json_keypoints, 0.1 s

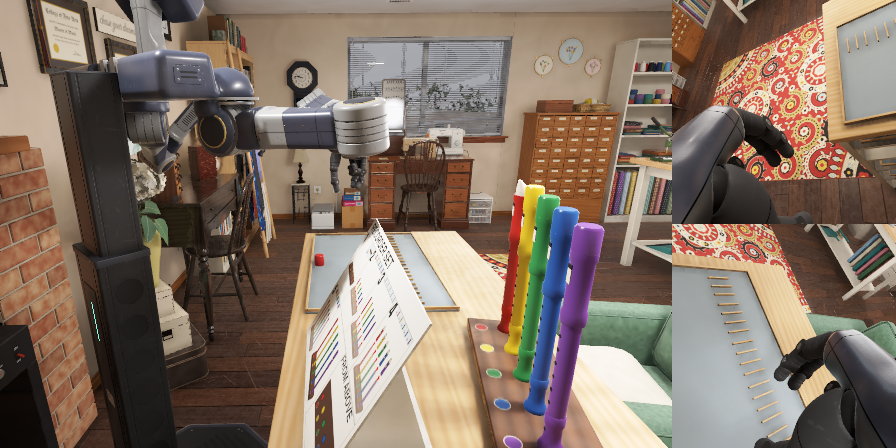R 420 -229 279, 0 -1 -100, 100 -8 0, 52, tips 15 13 124, 24 80 125, 6 81 125, -10 40 66, -22 39 59. L 444 247 329, 0 0 -100, -94 34 0, 50, tips 15 -15 124, 23 -79 126, 7 -79 125, -10 -41 66, -21 -39 59. Base. Camera -385 -968 496, 69 67 -29, 69 -72 -1
{"right": {"points": [419.3, -228.6, 399.1, 383.6, -226.5, 279.0, 455.8, -232.1, 279.3], "thumb": [15.1, 12.9, 124.5], "index": [24.0, 80.3, 125.5], "middle": [6.1, 80.5, 125.0], "ring": [-9.6, 40.0, 65.9], "little": [-21.7, 39.2, 59.4]}, "left": {"points": [444.9, 247.2, 448.8, 411.5, 259.1, 329.0, 477.1, 235.6, 328.7], "thumb": [15.4, -14.7, 123.8], "index": [23.4, -79.4, 125.5], "middle": [6.8, -79.3, 125.0], "ring": [-10.0, -40.6, 65.6], "little": [-21.1, -39.0, 59.2]}, "base": [0.0, 0.0, 0.000]}

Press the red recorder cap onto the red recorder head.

{"right": {"points": [423.5, -190.4, 354.5, 387.4, -188.2, 234.5, 460.1, -191.9, 234.6], "thumb": [15.3, 12.8, 124.4], "index": [23.9, 80.6, 125.4], "middle": [6.1, 80.9, 125.9], "ring": [-9.7, 39.9, 65.9], "little": [-21.5, 39.2, 59.5]}, "left": {"points": [444.8, 247.4, 448.7, 411.6, 259.1, 328.9, 476.8, 235.7, 328.6], "thumb": [15.4, -14.8, 123.9], "index": [23.4, -79.6, 125.5], "ring": [-10.1, -40.3, 65.0], "little": [-20.8, -38.9, 59.2]}}
